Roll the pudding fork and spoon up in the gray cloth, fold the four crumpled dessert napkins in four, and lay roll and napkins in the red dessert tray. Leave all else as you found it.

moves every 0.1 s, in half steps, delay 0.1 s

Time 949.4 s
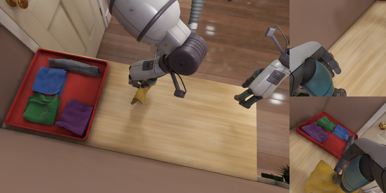C574 R500650306500600500402500519000t524554651i529576653m505567654e454561379 L600649299503600506550494586040t521472653i530412654m506412654e708566376

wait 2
R498500501
R483502500
R466504500
R449506500499502498500
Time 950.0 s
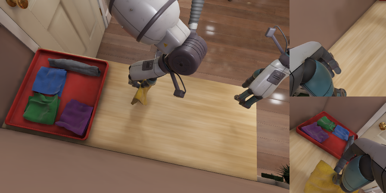C574 R499650306500600500402500519000t524554651i529576653m505567654e453561380 L600649299503600506550494586040t521472653i530412654m506412654e708566376

R440506499e464502528
R431506498499502496500e462500531
R429504498
R425506500499502498500
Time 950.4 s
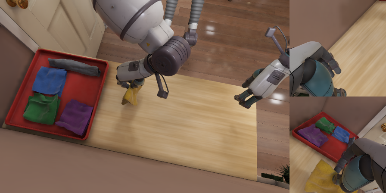C574 R488652306502600500402502520000t524554651i529576653m505567654e447562385 L600649299503600506550494586040t521472653i530412654m506412654e708566376

R423508500499502498500
R422510501499502496500e463508533
R424510502499502496500
R429508503499502496500
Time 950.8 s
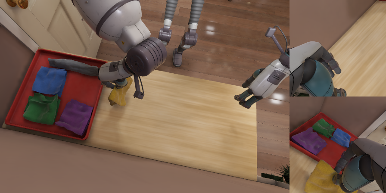C574 R472653306504600499402504522000t524554651i529576653m505567654e439564391 L600649299503600506550494586040t521472653i530412654m506412654e709566376

R432508506499502496500
R435510509499502496500e466510536
R438510510498502494500e467508538
R440510509497502491500e467510538
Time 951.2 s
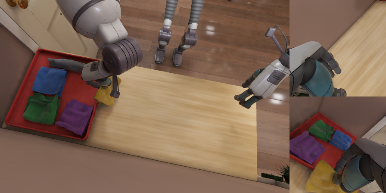C574 R458655307507600499403507523000t524554651i529576653m505567654e431566399 L600649299503600506550494586040t521472653i530412654m506412654e709566376

R442510511497502491500e466514540
R442512511496502489500e468514540
R445514512496502489500e470514539
R446514509497500491500
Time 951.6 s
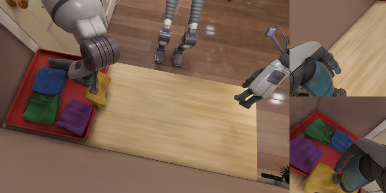C574 R447657309514599497404514524000t524554651i529576653m505567654e425569406 L600650299503600506550494586040t521472653i530412654m506412654e709566376

R448516510497500492500
R451520512497500492500
R455522510497500492500
R457526510498500494500
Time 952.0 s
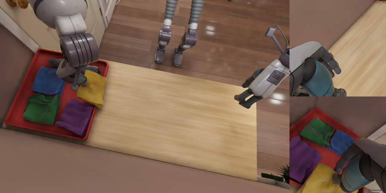C574 R436660311520598495405521524000t524554651i529575653m505567654e419572413 L600649299503600506550494586040t521472653i530412654m506412654e709566376

R457528510498500494500e486514520
R461530510e488510519
R462530512499500498500
R463528509
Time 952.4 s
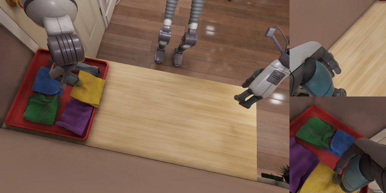C574 R428666313524597494406525523000t524554651i529575653m505567654e416575418 L600649299503600506550494586040t521472653i530412654m506412654e709566376

R463530509501500502500
R467528508499500504500e492524507
R465528509500500506500e490530512
R467528510502500506500
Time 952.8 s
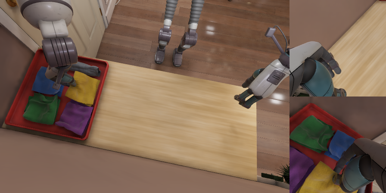C574 R420673315523597494406524523000t524554651i529575653m505567654e414580421 L600649299503600506550494586040t521472653i530412654m506412654e708566376

R469526509502500506500
R477520506500500506500
R482516504500500506500
R491508503
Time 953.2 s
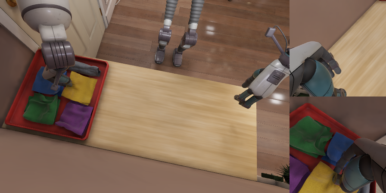C574 R414677317519598495405520524000t524554651i529575653m505567654e414583421 L600649299503600506550494586040t521472653i530412654m506412654e708566376

hold
R500500500
hold
hold
R498504501501500502500
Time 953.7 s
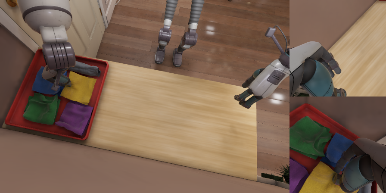C574 R413678317518598495405518524000t524554651i529575653m505567654e414583421 L600649299503600506550494586040t521472653i530412654m506412654e708566376

R494510502501500504500
R491516503502502506500
R488518502502502506500
R488520502502500506500
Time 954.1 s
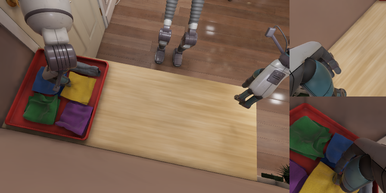C574 R412680317515599496404516525000t524554651i529575653m505567654e414584420 L600649299503600506550494586040t521472653i530412654m506412654e708566376

R488520502502500506500
R491518503502500506500
R492514503500500506500
R494508502
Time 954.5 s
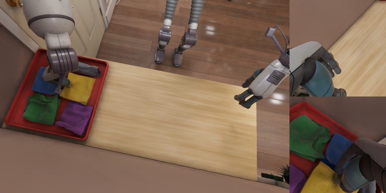C574 R409684318511599498404512525000t524554651i529576653m505567654e415585419 L600649299503600506550494586040t521472653i530412654m506412654e708566376

hold
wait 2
Rt502522490i500485495m502492496
Rt500503497i500496498m501504498
Rt498481502i501508501m501515500
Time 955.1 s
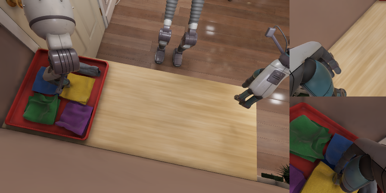C574 R409685318510599497404511525000t524554651i529575653m505567654e415585419 L600649299503600506550494586040t521472653i530412654m506412654e708566376

Rt497473503i501513502m500515500
Rt498472503i501514502m500519501
Rt499485501i500507501m500511501
Rt500496500m500506501
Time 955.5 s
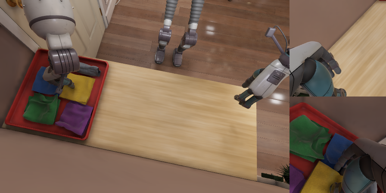C574 R409685318510599497404511525037t521529653i530588655m506586654e415585419 L600649299503600506550494586040t521472653i530412654m506412654e708566376

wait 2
Rm500499500
R500496500
R500492500
R498486501502500499500
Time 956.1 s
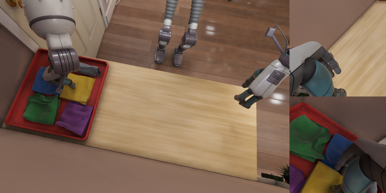C574 R409685318510599497404511525040t521528653i530588655m506588655e415585419 L600649299503600506550494586040t521472653i530412654m506412654e708566376

R498482501e501484502
R498476501e499484504
R500474500
R500472500
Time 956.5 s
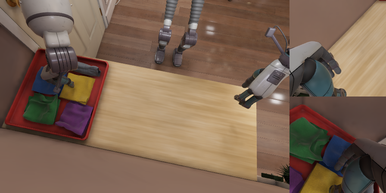C574 R408681318510599498404511525040t521528653i530588655m506588655e414583419 L600649299503600506550494586040t521472653i530412654m506412654e708566376

R500470500501498502500
R503466501
R504460501501496502500
R506458500501496502500
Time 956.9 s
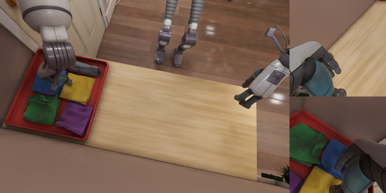C574 R409675318510600498403510524040t521528653i530588655m506588655e414582421 L600649299503600506550494586040t521472653i530412654m506412654e708566376

R506460500501496504500e500480506
R505464502e500480506
R504468501501498502500
R503482501 L500500500
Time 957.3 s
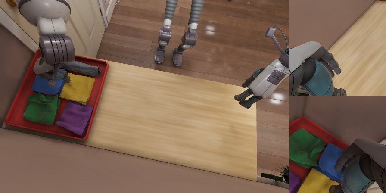C574 R410667319508600498403508522040t521528653i530588655m506588655e414578422 L600649299503600506550494586040t521472653i530412654m506412654e708566376

hold
R500498500
R500500500
hold
R502500499501500502500t500499500i500501500m500501500
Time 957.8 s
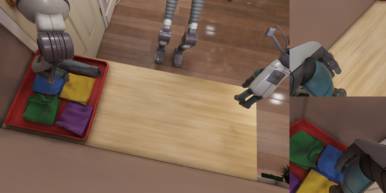C574 R410664319508600499403508521040t521528653i530588655m506588655e413577423 L600649299503600506550494586040t521472653i530412654m506412654e708566376

R511492500501498502500t500495500i500505500m500505500
R520484501t500492500i500508500m500508500
R528474500500496500500t500489500i500510500m500511500
R532472499500494500500t500489500i500511500m500511500
